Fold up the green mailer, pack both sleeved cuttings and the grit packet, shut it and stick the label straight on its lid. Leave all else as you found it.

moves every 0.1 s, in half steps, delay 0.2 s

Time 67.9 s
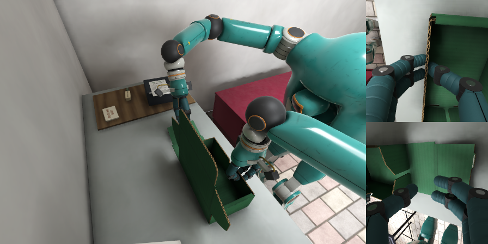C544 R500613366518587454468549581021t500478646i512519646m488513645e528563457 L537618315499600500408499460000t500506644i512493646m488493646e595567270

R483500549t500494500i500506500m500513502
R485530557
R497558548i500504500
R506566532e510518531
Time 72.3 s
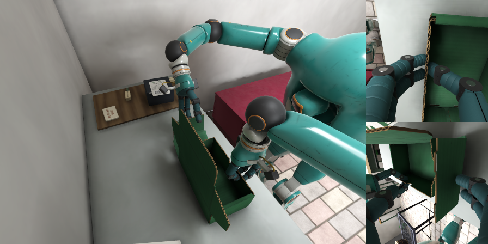C544 R504604357526564427473577558085t500450645i512548647m488557646e529570463 L537618315499600499408499460000t500506644i512493646m488493646e595567270

R465550478490500497500m500501500
R482540473494500498500
R493524482
hold
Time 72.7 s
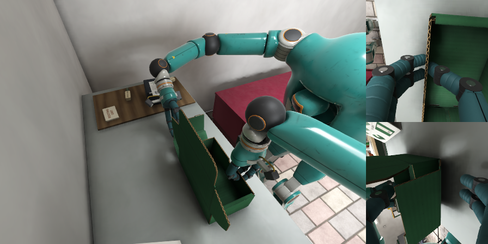C544 R493614356531554422480584550093t500444646i512554647m488555647e527582456 L537618315500600499408499460000t500506644i512493646m488493646e595567270

R498502500
hold
R502498496
R511478477494500502500
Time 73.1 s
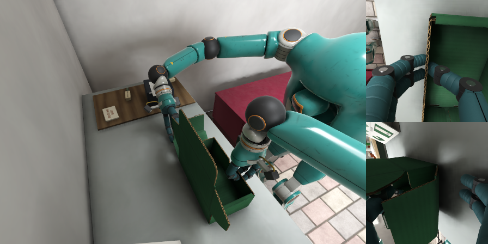C544 R493617353531553421480585549094t500444646i512555647m488555646e527584453 L537618315499600499408499460000t500506644i512493646m488493646e595567270

R520456459488500505500e498484496
R522452463482498509500
R519462477477498513500t500501500i500499500m500499500
R517476485473498516500
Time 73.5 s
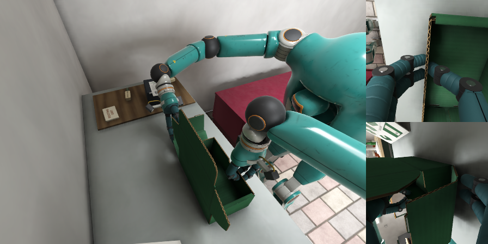C544 R496611347530549418478587544094t500444646i512555647m488555646e527582453 L537618315499600499408499460000t500506644i512493646m488493646e595567270

R517482485473498518500t500504500i500499500m500496500
R519494481481498519500t500507501i500495501m500495501
R517504481487498521500m500495501
R513510485493500518500
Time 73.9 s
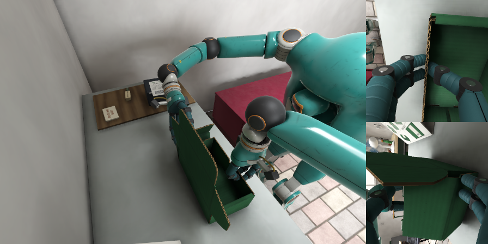C544 R500606344526537411466590528091t500446646i512556646m488554646e528585457 L537618315500600499408499460000t500506644i512493646m488493646e595567270

R510514491497502516500t500503500i500496500
R508514498503504516500t500503499i500496500m500497500
R506514498507504516500t500504499i500496500m500496500
R506510496511506515500t500506500i500495500m500494500
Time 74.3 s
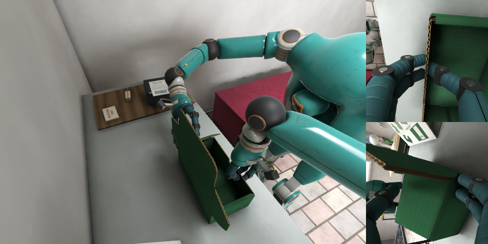C544 R502608341520537409454585524081t500452646i512551647m488550647e529587459 L537618315499600499408499460000t500506644i512493646m488493646e595567270

R506510494513508515500t500507500i500494500m500494500
R504508494517510515500i500494500m500494500
R504508492521512515500t500502500i500497500m500497500
R504508492525514515500t500504499i500495499m500494499
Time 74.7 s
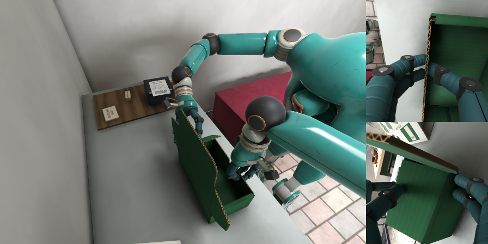C544 R503610340511547412446577534070t500458646i512546647m488545647e528582460 L537618315499600499408499460000t500506644i512493646m488493646e595567270

R504508492527516514500t500505499i500495499m500494499
R502506492525514513500t500506499i500494499m500494499
R500506492521512509500t500505500i500495500m500495500e498448472
R498508494518512507500t500505500i500495500m500495500
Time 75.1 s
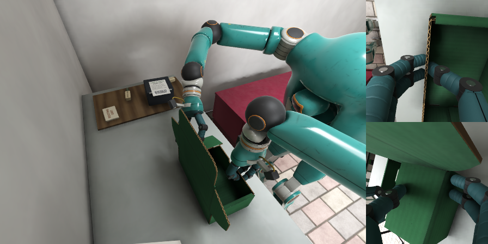C544 R504612339495562422442562553060t500462645i512540646m488539646e527568457 L537618315499600499408499460000t500506644i512493646m488493646e595567270

R500508494518510507500t500505500i500495500m500495500
R500510492523512509500t500505500i500495500m500495500
R499516490527516512500t500505499i500496500m500495500
R499518490529518516500t500505499i500496500m500495500
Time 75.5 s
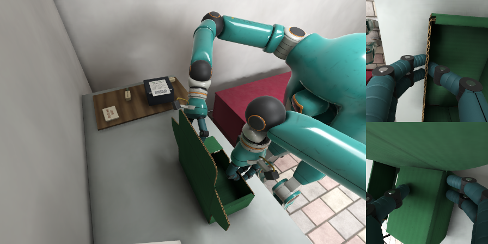C544 R504613338485572432444550565051t500467645i512535646m488535646e527559451 L537618315500600499408499460000t500506644i512493646m488493646e595568270

R500520492527520516500t500505499i500496500m500495500
R498520494523518519500i500496500
R496522496519516521500t500504500i500496500m500496500
R496524498517514521500t500504500m500496500
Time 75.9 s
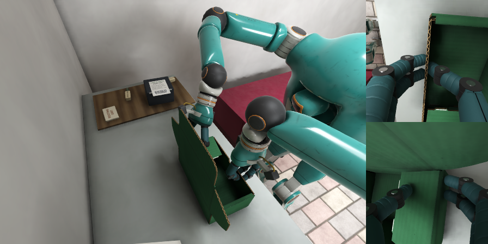C544 R503617337468581450449529581043t500471644i512531646m488531646e527553441 L537618315499600499408499460000t500506644i512493646m488493645e595568270

R496524500515514519500i500497500m500496500
R496522502511514519500t500503500i500497500m500496500e504498462
R498520502507512522500t500503500i500497500m500496500e504502464
R498520502505510522500t500503500i500497500e502506470
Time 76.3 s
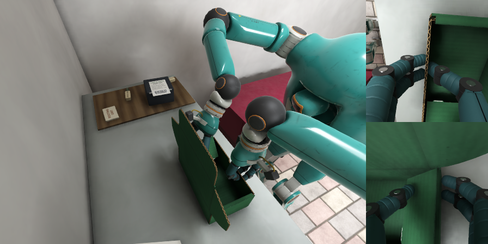C544 R502621338451579464455512588036t500474644i512528646m488527646e528552431 L537618315499600499408499460000t500506644i512493646m488493646e595568270

R498522504503510520500t500504499i500496499m500496499e502508472
R496520504503508516500t500505499i500496499m500495499e502512472
R496514504503506512500t500506499i500495499m500495499
R496516508500504508500t500506499i500496499m500496499
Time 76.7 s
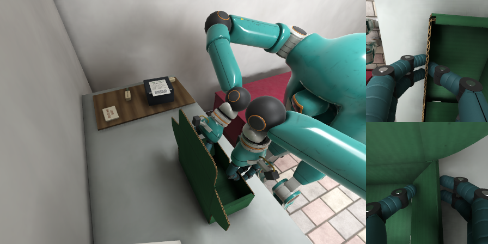C544 R501624338436571471461503592029t500477644i512524646m488524646e528553425 L537618315499600499408499460000t500506644i512493646m488493645e595568270

R495512510500502506500t500506499i500495499m500495499
Rt500507499i500495499m500495499
R496506504t500507498i500495499m500495499
R496506504t500508498i500495499m500495499
